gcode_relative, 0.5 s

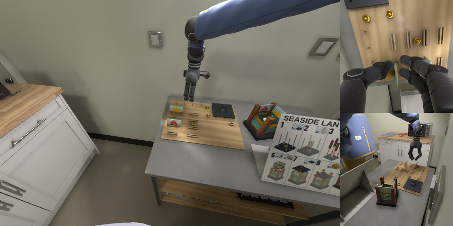R 777 113 156, -1 0 -100, -100 3 1, 12, tips 0 -18 177, 15 16 178, -15 16 178. Base. Camera 136 24 611, 70 23 -68, 32 -95 0

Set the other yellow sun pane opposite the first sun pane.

G91 G1 X-4.5 Y69.4 Z-48.3 A-0.5 B-0.1 C9.1 S11.6
